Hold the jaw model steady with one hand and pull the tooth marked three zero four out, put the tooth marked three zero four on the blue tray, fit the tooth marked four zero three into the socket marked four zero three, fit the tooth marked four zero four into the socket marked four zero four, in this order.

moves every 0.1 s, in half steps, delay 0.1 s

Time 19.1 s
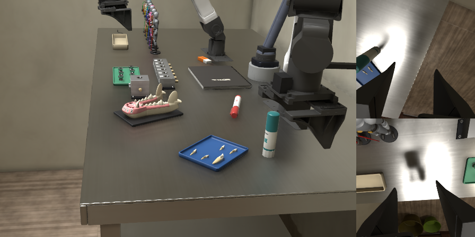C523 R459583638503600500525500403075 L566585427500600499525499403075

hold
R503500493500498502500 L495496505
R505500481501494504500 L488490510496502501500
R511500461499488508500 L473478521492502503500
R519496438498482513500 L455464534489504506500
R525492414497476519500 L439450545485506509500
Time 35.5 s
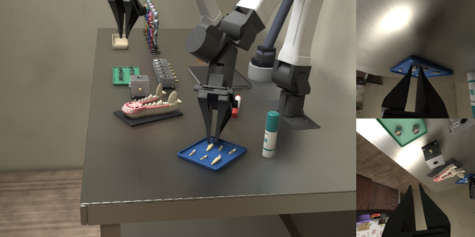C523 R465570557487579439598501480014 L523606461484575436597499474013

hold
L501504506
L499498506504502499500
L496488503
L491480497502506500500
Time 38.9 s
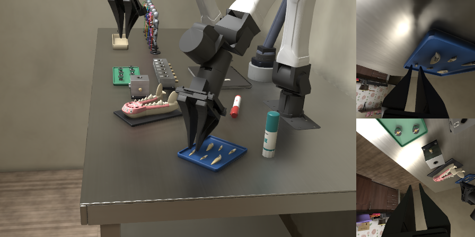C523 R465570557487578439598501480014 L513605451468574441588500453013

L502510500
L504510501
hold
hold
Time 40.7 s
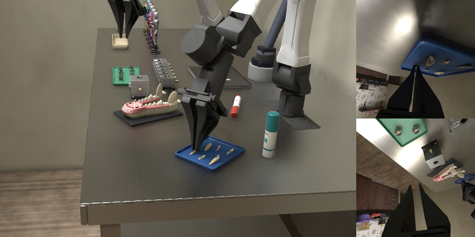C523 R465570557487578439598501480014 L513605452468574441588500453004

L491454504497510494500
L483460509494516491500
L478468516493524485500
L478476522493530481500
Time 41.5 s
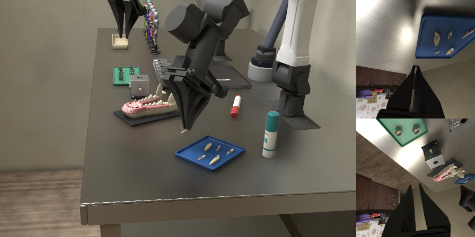C523 R465570557487578439598501480014 L507595459467577445567478429005

L478492526493532473500
L476492525493532473500
L478492524491532473500
L478490524491532473500
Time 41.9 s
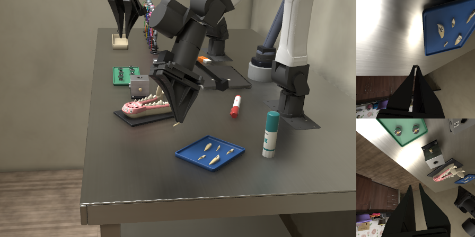C523 R465570557487578439598501480014 L503594464469580449545465418005

L478492524491532473500
L476492523491532475500
L478494522491532475500
L478494524491532473500
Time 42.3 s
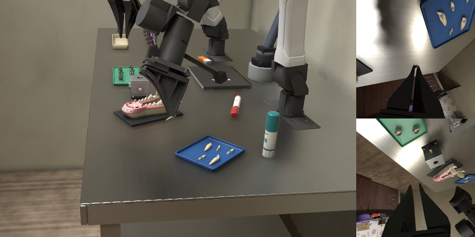C523 R465570557487578439598501480014 L499593469472582451521455413005

L478494524491532473500
L478492524491532473500
L480492522491532473500
L478494522491532473500
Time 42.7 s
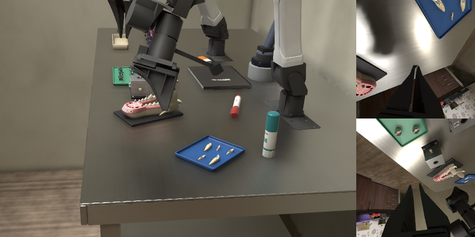C523 R465570557487578439598501480014 L495592474476584452494449414005

L478494524491532473500
L478494524491532473500
L478494524489534473500
L478496522489534473500
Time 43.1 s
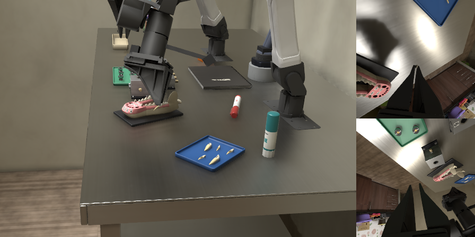C523 R465570557487578439598501480014 L491591479480585452467448421005

L480496522489532472500
L480496522491530471500
L478494522491532473500
L478494522489532473500
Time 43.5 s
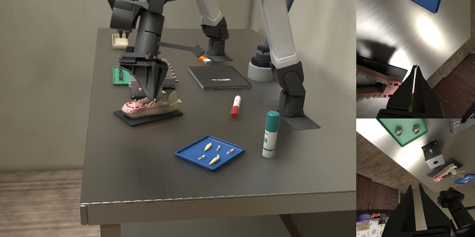C523 R465570557487578439598501480014 L488590483484586451446451432005

L478496522489532473500
L478498524489532473500
L478498524489532472500
L476496525489532472500
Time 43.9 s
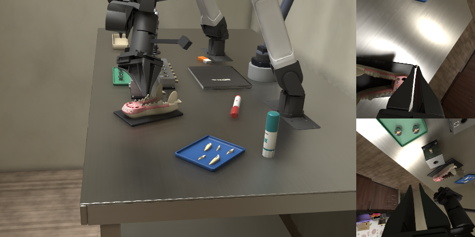C523 R465570557487578439598501480014 L484590488489585448423460451005

L476496525489530473500
L476498525489530473500
L476500525489532472500
L476500525489532472500
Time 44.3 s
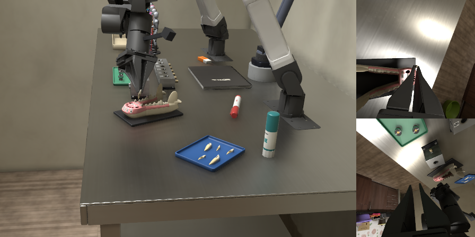C523 R465570557487578439598501480014 L480589493493583445409472470005

L476500525489530472500
L476500523491530473500
L476502523491530473500
L479508520490526477500
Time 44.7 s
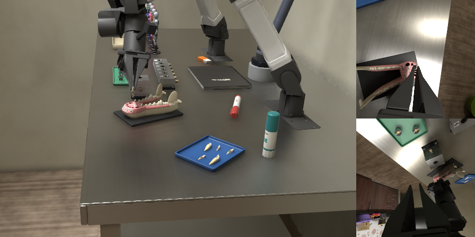C523 R465570557487578439598501480014 L476589497496581442401488490005

L481514518491520481500
L488518512494514487500
L491518506497508492500
L494514503
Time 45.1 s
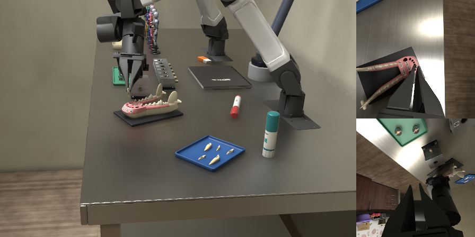C523 R465570557487578439598501480014 L474591499497579439400497500005

L496512503
L498510500
hold
hold
L500510502496502499500
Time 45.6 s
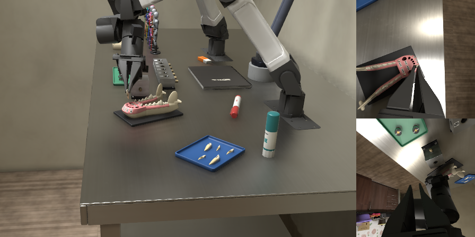C523 R465570557487578439598501480014 L473592500497579439400497500005

L498512502494500503500
L500514502495498505500
L501514504493496507500
L501516504493496507500
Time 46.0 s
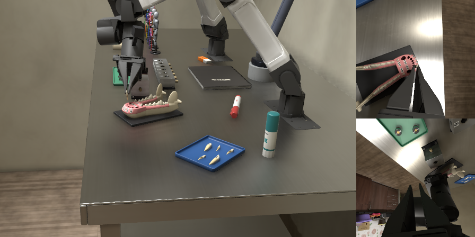C523 R465570557487578439598501480014 L473593500495578438400492499005

L501516504495498507500
L500514502
L502512502
hold
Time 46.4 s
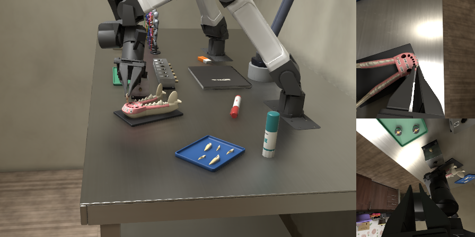C523 R465570557487578439598501480014 L473595501493577437401489498005

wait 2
L502508502496500503500
L502508502495500505500
L502508502
L502504500496500503500
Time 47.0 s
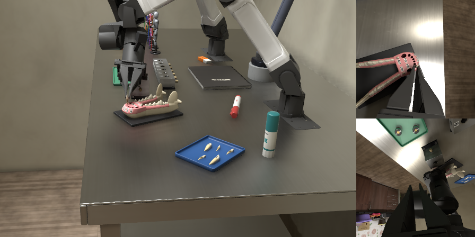C523 R465570557487578439598501480014 L473596501492576436401488498005

L502504500498498502500
L502506502498496502500
L500506502498502500500
L498506500497506496500
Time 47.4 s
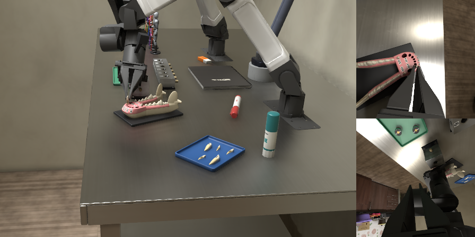C523 R465570557487578439598501480014 L473597501491576435401486497004

L500508500500500498500
L504508501501494504500
L501510504500498502500
L498510498501504496500
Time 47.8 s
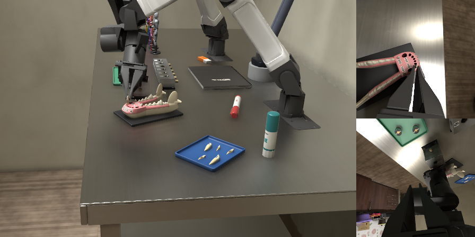C523 R465570557487578439598501480014 L473597501491575434401486497005

L500512500501502496500
L503514504502498502500
L502516500502498502500
L500518502501502496500
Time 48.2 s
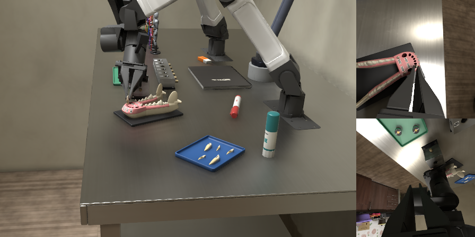C523 R465570557487578439598501480014 L473597501491575434401486498004

L503516504501502496500
L504516499502498498500
L504518501502498500500
hold
